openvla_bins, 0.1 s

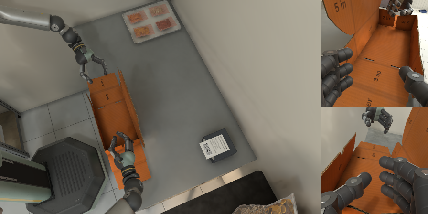R -190 137 1104, -36 -81 47, 88 -46 -12, 11, tips 0 -14 144, 23 15 146, 0 15 146, -23 15 146. L -303 -151 1201, 56 83 5, -80 56 -22, 65, tips 0 45 145, 23 -39 147, 0 -39 147, -23 -38 147. Base. Camera 1929, 0 -37 -93

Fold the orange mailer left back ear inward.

128 128 128 128 128 128 29 128 128 128 128 128 128 128 128 128 128 128 128 128 127 132 128 132 137 127 128 131 128 128 126 128 128 126 128 128 126 128 128 128 128
